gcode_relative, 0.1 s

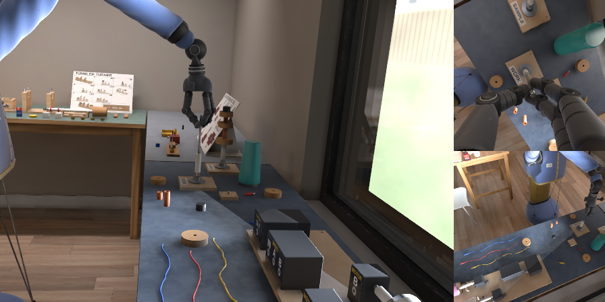R 866 -63 242, 11 0 -99, 87 -49 9, 0, tips 0 -10 175, 15 9 178, -15 1 175. Base. Camera 684 -1747 529, 17 96 -22, 99 -15 7

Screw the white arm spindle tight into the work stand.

G91 G1 X-0.8 Y0.3 Z-0.1 A0.1 B0.0 C-10.9 S0.0
M100 (thumb) 0.0 1.1 -1.0
M100 (index) 0.0 -1.5 -0.5
M100 (middle) 0.0 -1.0 -0.5
